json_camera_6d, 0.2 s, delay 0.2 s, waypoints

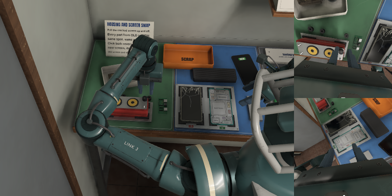R 327 -9 1134, -55 35 76, 36 -72 59, 57. L -3 -28 1210, 0 63 78, 99 9 -8, 27. Base. Camera 1010, 0 -63 -77
{"right": {"position": [0.327, -0.009, 1.134], "rotation": [-0.756, -0.597, -0.270, 0.357, -0.721, 0.594], "gripper": 0.057}, "left": {"position": [-0.003, -0.028, 1.210], "rotation": [0.121, -0.775, 0.621, 0.993, 0.091, -0.079], "gripper": 0.027}, "base": [0.000, 0.000, 0.000]}

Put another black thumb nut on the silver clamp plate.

{"right": {"position": [0.328, -0.009, 1.134], "rotation": [-0.755, -0.597, -0.270, 0.357, -0.720, 0.595], "gripper": 0.057}, "left": {"position": [0.009, -0.018, 1.272], "rotation": [0.060, -0.776, 0.628, 0.998, 0.043, -0.042], "gripper": 0.027}, "base": [0.000, 0.000, 0.000]}
